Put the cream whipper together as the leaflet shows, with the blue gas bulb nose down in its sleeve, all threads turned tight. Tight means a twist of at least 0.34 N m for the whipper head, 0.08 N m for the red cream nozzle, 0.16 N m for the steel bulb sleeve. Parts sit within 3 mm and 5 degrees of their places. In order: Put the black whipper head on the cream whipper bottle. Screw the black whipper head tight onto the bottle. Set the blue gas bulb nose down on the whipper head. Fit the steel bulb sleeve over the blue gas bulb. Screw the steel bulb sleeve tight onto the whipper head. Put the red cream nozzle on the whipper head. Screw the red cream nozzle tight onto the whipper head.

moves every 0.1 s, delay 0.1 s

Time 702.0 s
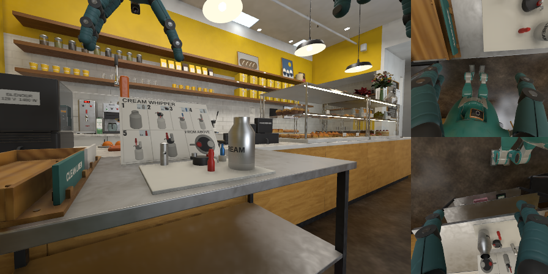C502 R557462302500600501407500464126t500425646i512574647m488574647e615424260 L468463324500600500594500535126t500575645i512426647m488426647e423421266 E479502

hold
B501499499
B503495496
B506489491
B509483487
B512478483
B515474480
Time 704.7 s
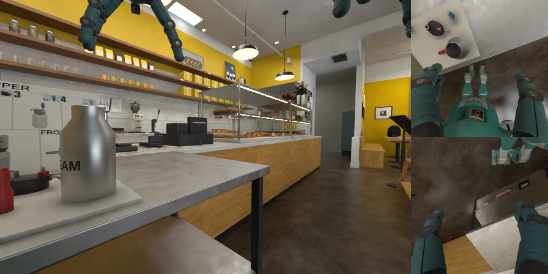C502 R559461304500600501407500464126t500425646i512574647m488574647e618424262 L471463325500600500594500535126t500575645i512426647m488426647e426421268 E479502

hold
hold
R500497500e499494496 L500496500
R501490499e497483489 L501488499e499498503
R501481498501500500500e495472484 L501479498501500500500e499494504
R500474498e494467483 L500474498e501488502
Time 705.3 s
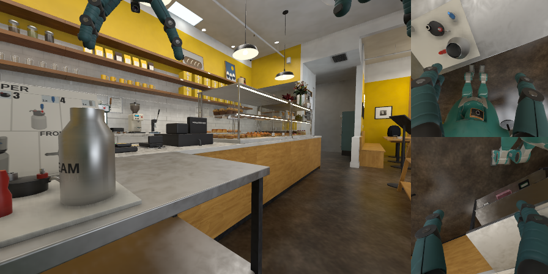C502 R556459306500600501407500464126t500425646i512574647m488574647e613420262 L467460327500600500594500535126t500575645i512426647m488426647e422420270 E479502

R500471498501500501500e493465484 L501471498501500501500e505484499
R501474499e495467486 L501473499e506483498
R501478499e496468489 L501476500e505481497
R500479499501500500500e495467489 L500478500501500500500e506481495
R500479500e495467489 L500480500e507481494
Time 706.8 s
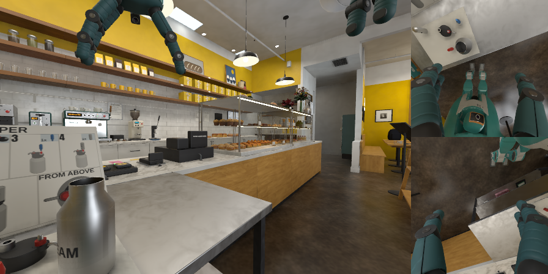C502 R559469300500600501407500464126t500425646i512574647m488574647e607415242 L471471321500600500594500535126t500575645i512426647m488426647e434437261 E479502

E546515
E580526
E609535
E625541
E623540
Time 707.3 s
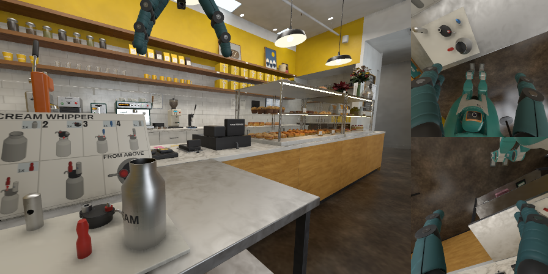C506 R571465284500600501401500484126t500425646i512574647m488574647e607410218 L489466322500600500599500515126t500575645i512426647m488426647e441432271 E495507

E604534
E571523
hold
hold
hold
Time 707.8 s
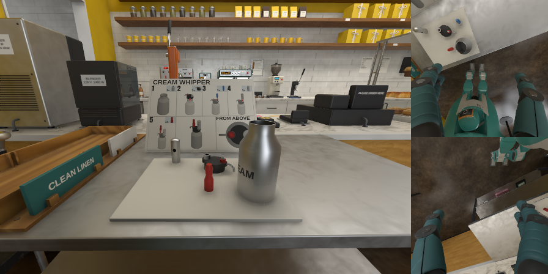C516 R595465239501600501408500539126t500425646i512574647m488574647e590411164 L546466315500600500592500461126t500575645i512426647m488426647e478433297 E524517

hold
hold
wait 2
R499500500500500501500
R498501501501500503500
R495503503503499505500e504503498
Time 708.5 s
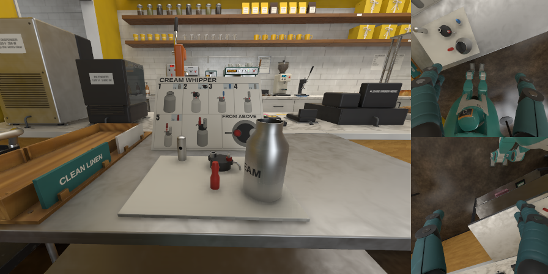C517 R594464234499600501409499542126t500425646i512574647m488574647e587410159 L548465312500600500590500457126t500575645i512426647m488426647e479432296 E525517

R491505506505498509500e506505498
R486506509506497513500e510507498
R483506512508497517500e513510498
R480504514510497520500e516513496
R478502517512498524500e519516496
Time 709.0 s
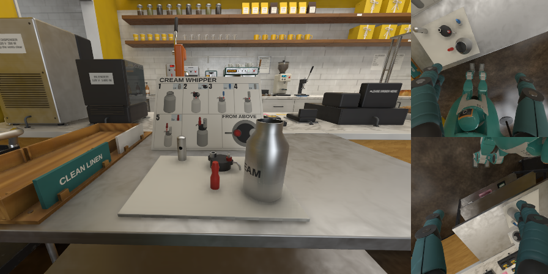C517 R587467238477597511411474537126t500425646i512574647m488574647e591413158 L548465312500600500590500457126t500575645i512426647m488426647e479432296 E525517

R476497520514498526500e520518496
R475492522516499529500e522521496
R477487524517501531500e524524497
R482482527517504533500e524526498
R488478529517507534500e525529500
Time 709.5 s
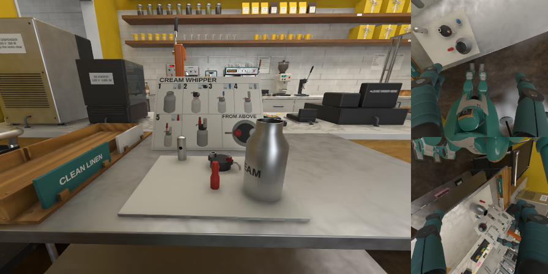C517 R573462250433565534437425521126t500425646i512574647m488574647e602423156 L548465312500600500590500457126t500575645i512426647m488426647e479431296 E525517

R496476530516509535500e525532501
R504475531514512535500e524533503
R513479534511514536500e524536507
R522484535508516536500e522537508
R528494536503518535500e520538510
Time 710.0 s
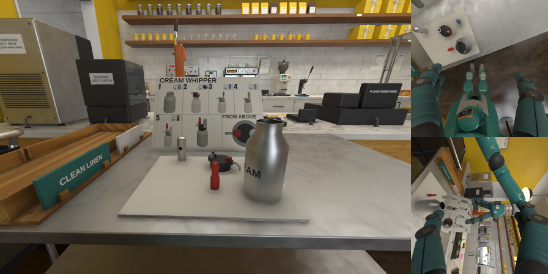C517 R575449270419502559500400504126t500425646i512574647m488574647e617441160 L548466313500600500591500458126t500575645i512426647m488426647e480433298 E525517

R531505537498518534500e518538512
R529518537493517532500e515536515
R525530536488515530500e513536516
R519543535484513529500e511538516
R509548531482509526500e508535519
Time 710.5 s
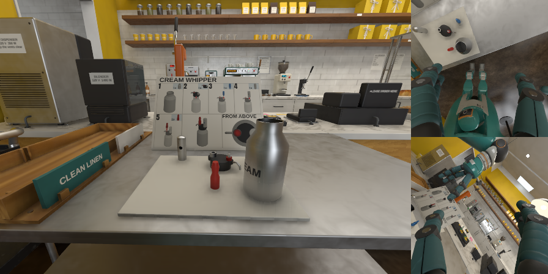C517 R590456288451471582557418505126t500425646i512574647m488574647e625461165 L548465312500600500590500457126t500575645i512426647m488426647e479432297 E525517

R498559528478505524500e506535521
R487559524477502521500e504532519
R476559518477498519500e502531519
R468557512478495517500e501528518
R463552507479493516500
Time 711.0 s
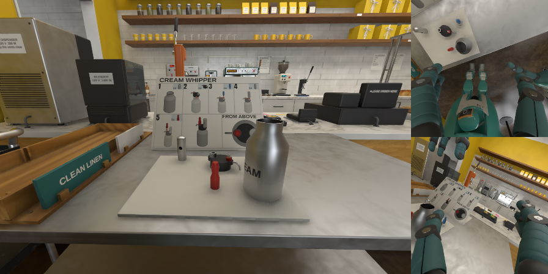C517 R585487301464490593585455528126t500425646i512574647m488574647e628480176 L548465312500600500590500457126t500575645i512426647m488426647e479432296 E525517

R459546502480492514500
R459537497483491511500e497518516
R460531495485490509500e497519513
R464526493487490509500
R469518493490491507500
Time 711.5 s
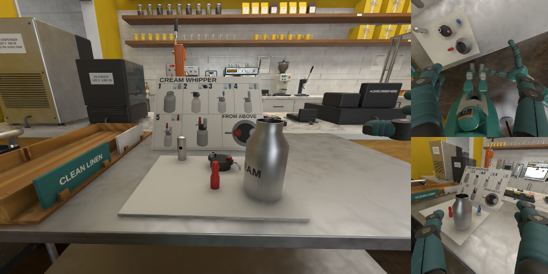C517 R563509301449509585585487552126t500425646i512574647m488574647e627492185 L548465312500600500590500457126t500575645i512426647m488426647e479432296 E525517

R475514493492493505500
R482509495495495504500
R489505497497497503500
hold
hold
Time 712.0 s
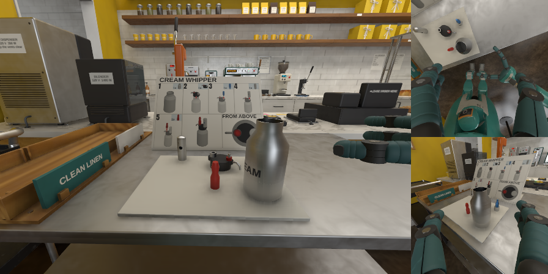C517 R553515299440513579579500561126t500425646i512574647m488574647e625497189 L548465312500600500590500457126t500575645i512426647m488426647e479432296 E525517

hold
R499504502t500507500i500493500m500493500 L497504503500503500500t500492500i500508500m500508500
R496509505t500512500i500488500m500488500 L494510507500507500500t500488500i500512500m500512500e491499505
R491516510t500511500i500489500m500489500 L489520514500512500500t500489500i500512500m500512500e484504511
R488521513500500499500t500505501i500499500m500499500 L483526520500517500500t500491499i500511499m500511499
R486524515t500514503i500490502m500490502 L479533525500521500500t500493500i500511500m500511500
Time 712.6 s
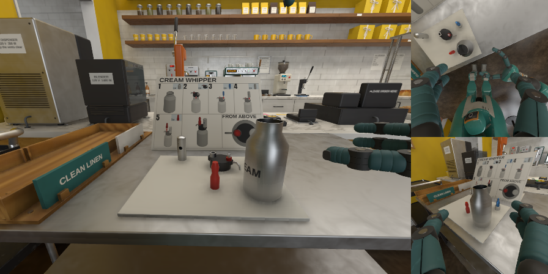C517 R551519301440513579579500561111t500435646i512563647m488563647e624499192 L545469315500600500586500448110t500565646i512437647m488437647e476432299 E525517

R487521516t500499500i500497500m500497500 L477534528500524500500t500494500i500511500m500511500
R489515513t500499498i500497499m500497499 L475534529500525500500t500494500i500505500m500505500
R493508508t500497498i500502499m500502499 L475534529500524500500t500493500i500505500m500505500
R497504504t500516501i500489501m500489501 L475534529500524500500t500493500i500504500m500504500
Rt500501500i500501500m500501500 L475534529500525500500t500501500
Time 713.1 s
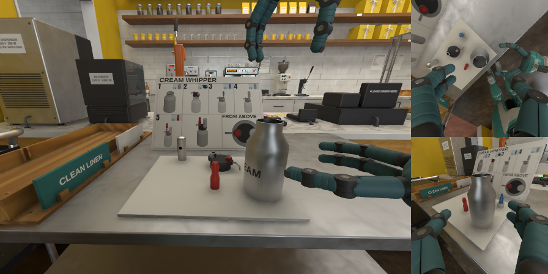C517 R545528308440514579579499561104t500438646i512559647m488559647e621504201 L533488329500600500556500417089t500555646i512449647m488449647e462443309 E525517

Rt500498499 L476535528500525500500t500488501i500513500m500513500
L477537527500525500500t500497500i500502500m500502500
Ri500503499m500503499 L478538526500525500500
L479539524500525500500t500501499
L483542521501524500500i500497500m500497500
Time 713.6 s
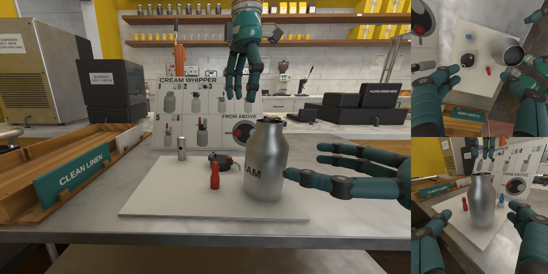C517 R545529308440514579579500561103t500440646i512560647m488560647e621504202 L520507344500600499513499401074t500548646i512456647m488456647e452455315 E525517

L485544518501524500500
L488543513500523501500
L492539509500520501500
L496529505500514500500
L499518502500509499500
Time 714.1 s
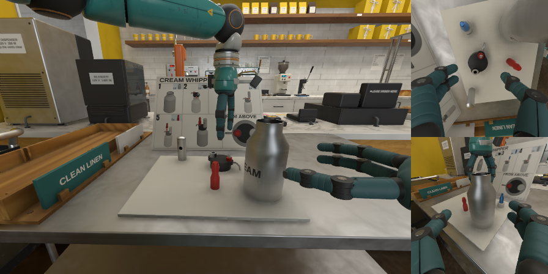C517 R545528308440514579579500561104t500439645i512560647m488560647e621504202 L513530353499600499471499404077t500548646i512453647m488453647e448467317 E525517

L500508500
L500503500501501500500
hold
hold
hold
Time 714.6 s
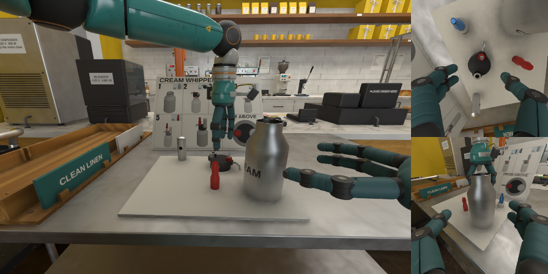C517 R545528308440514579579500561104t500439645i512560647m488560647e621504202 L513535353500600500464500407077t500548645i512453647m488453647e447470317 E525517

R498500505 L499503500
R495500511 L499508500
R491501518 L498515500
R488502523 L498519500
R485503525 L499521500
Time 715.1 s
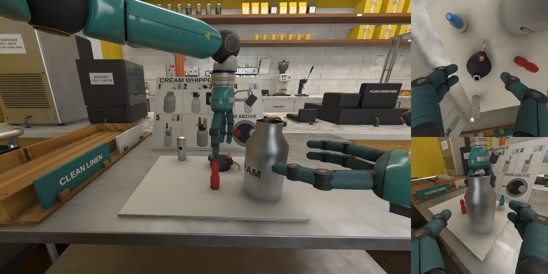C517 R542529314440514579579500561104t500439645i512560647m488560647e620504207 L512539353500600500464500407077t500548645i512453647m488453647e447471317 E525517

R484504524 L500522500
R485504520 L500519500
R487503516 L500516500
R492502511 L500511500
R496501505 L500506500
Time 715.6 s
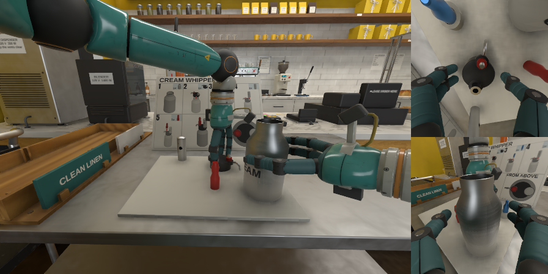C517 R534530325440514579579500561104t500439645i512560647m488560647e614503221 L512549353500600500464500407077t500548645i512453647m488453647e448477317 E525517

R499501502
hold
R500500500
hold
hold
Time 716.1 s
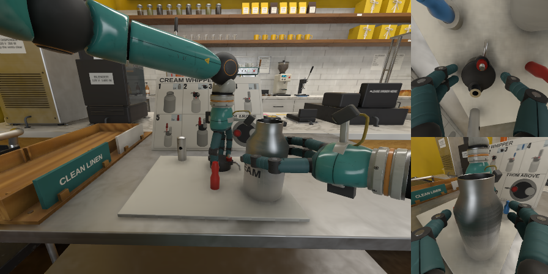C517 R533531326440514579579500561104t500439645i512560647m488560647e613503223 L512550353500600500464500407077t500548645i512453647m488453647e448477317 E525517

hold
R500500500500500499500t500507500i500495500m500495500 L500500500500499500500t500495500i500505500m500505500
R499500499 L501500499
hold
Rt500502500i500495500m500495500 Lt500495500i500505500m500505500
Ri500495500m500495500 Li500505500m500505500
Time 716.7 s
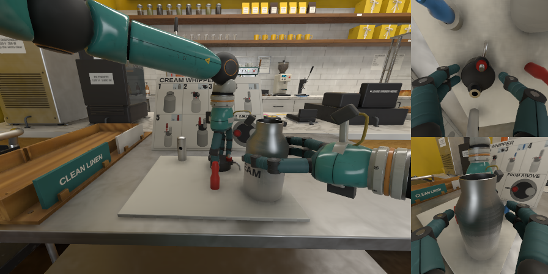C517 R533531325440514579579499561093t500445645i512556647m488556647e613501223 L512550353500600500465500406069t500543646i512457647m488457647e448477317 E525517

Ri500495500m500495500 Lt500496500i500505500m500505500
Rt500502500i500495500m500495500 Lt500495500i500505500m500505500
Rt500503500i500495500m500495500 Lt500495500i500505500m500505500
Rt500504500i500495500m500495500 Lt500495500i500505500m500505500
Rt500504500i500495500m500495500 Lt500495500i500505500m500505500
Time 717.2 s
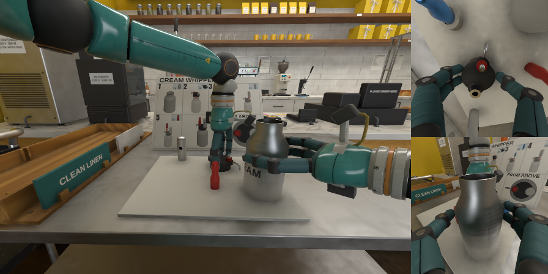C517 R533531325440514579579499561085t500447645i512549647m488549647e613501223 L512550353500600500465500406056t500537646i512464647m488463647e448477317 E525517

Rt500504500i500495500m500495500 Lt500493499i500505499m500505499
Rt500503500i500499500m500495500 Lt500479494i500516496m500516496
Rt500503500i500501500m500501500 L500497500t500466487i500526492m500526492
Rt500499500i500499500m500499500 L500493500t500462485i500529491m500529491
Rt500514499i500488499m500488499 L500486500500497500500t500462485i500530491m500530491
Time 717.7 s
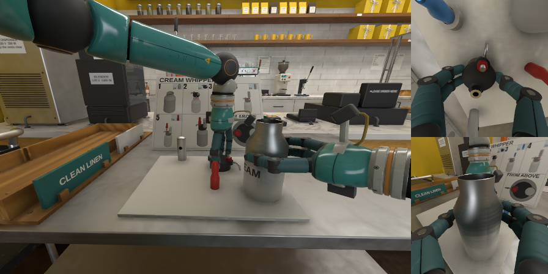C517 R533531325440514579580499561077t500451645i512546647m488545647e613501223 L512550353500600500465500406051t500534645i512466646m488466646e448477317 E525517

Rt500529496i500476497m500476497 L500481499500491500500
R500500500500500501500t500540490i500468494m500468494 L502476498500481500500
L503474496500472500500
Rt500541489i500467493m500467493 L504473495500464500500
L505474493500459500500
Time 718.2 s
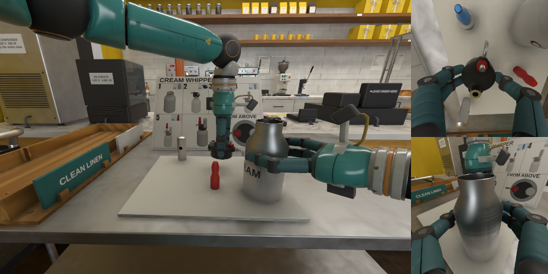C517 R533530325440514579579500561072t500454645i512543646m488543646e613502223 L513539352500600500490500401050t500534645i512466646m488466646e447472317 E525517

L507474491500457500500
L507475489500456500500
L508476489500456499500
L508477488500456499500
L509477487500457500500
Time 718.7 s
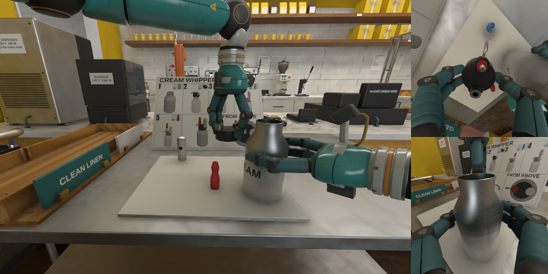C517 R533531325440514579579500561071t500455645i512543646m488543646e613502223 L516526347500600500563500423050t500534645i512466646m488466646e448465317 E525517

L510478486499456500500
L511478486499456500500
L510479486500456500500
L510480485500457500500
L511480484500457500500e507483496
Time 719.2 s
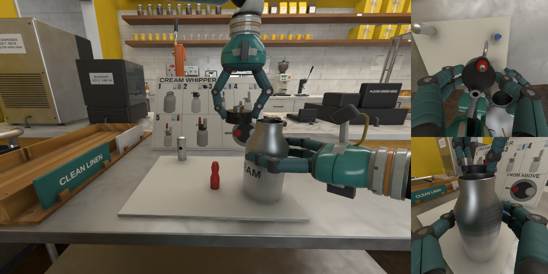C517 R533531325440514579579500561071t500455645i512543646m488543646e613502223 L521514340500600500600500493050t500534645i512466646m488466646e451458316 E525517

L512481483500456500500
L512482482500456500500
L512486482500456500500
L513490482500457500500
L512498484500459500500
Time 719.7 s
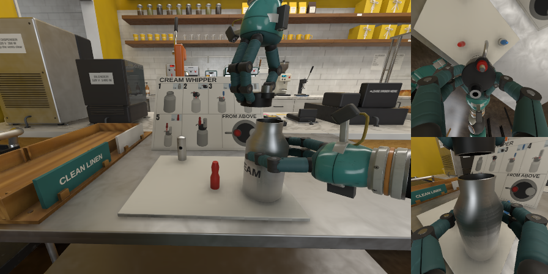C517 R533530325440514579579500561071t500455645i512543646m488543646e613502223 L527504331500600500574500567050t500534645i512466646m488466646e455450313 E525517

L510506487500463500500
L506512491499472500500
L503512496500482499500
L501510499500491500500
L500506500500497500500
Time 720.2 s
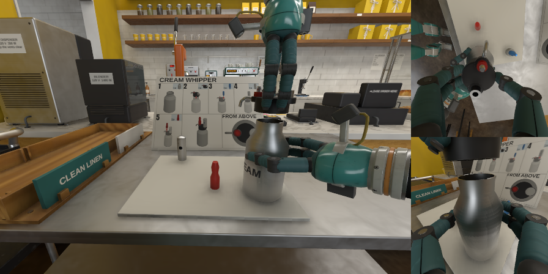C517 R533530325440514579579500561071t500455645i512543646m488543646e613502223 L532507325500600500525500597050t500534645i512466646m488466646e458449313 E525517

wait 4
L500500500
hold
hold
L500500501
L501501502
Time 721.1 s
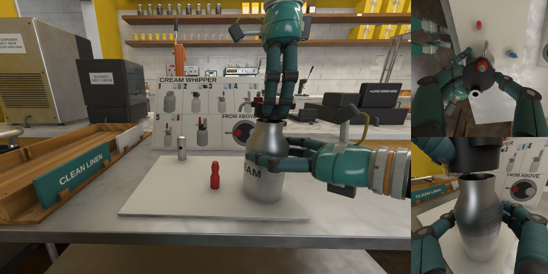C517 R533530325440514579579500561071t500455645i512543646m488543646e613502223 L532509325500600500523500597050t500534645i512466646m488466646e458450313 E525517

L501502502
L501503501
L500504501
L500505501
L500504500
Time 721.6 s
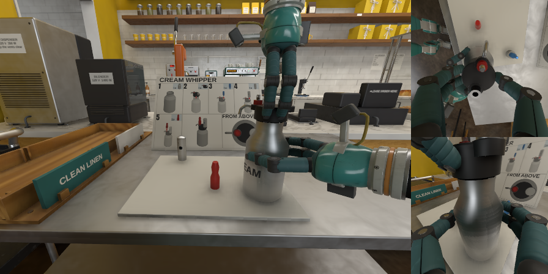C517 R533530325440514579579500561071t500455645i512543646m488543646e613502223 L532511325500600500523500597050t500534645i512466646m488466646e458451313 E525517

L500503499
L500502500
hold
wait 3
L500501499
L500502499
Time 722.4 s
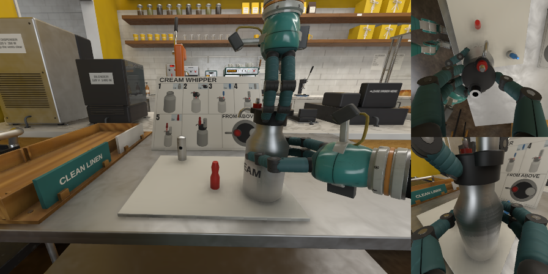C517 R533530325440514579579500561071t500455645i512543646m488543646e613502223 L532512325500600500523500597050t500534645i512466646m488466646e458452313 E525517

L500504500
L501505501
L501504500500502500500
L500502500500506500500
L500501500500518500500
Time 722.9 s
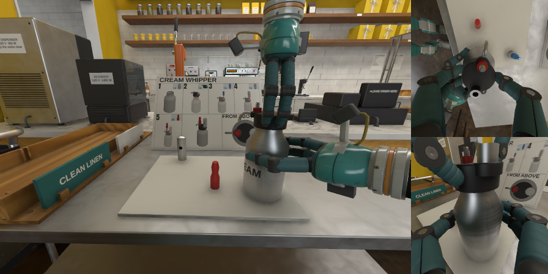C517 R533530326440514579580500561071t500455645i512544646m488543646e613502223 L532514325500600500524500597050t500534645i512466646m488466646e458453313 E525517

L500501500500532500500
L501501500500543500500
L501501500500548500500
L500501500500550500500e500501500
L500501500501551500500
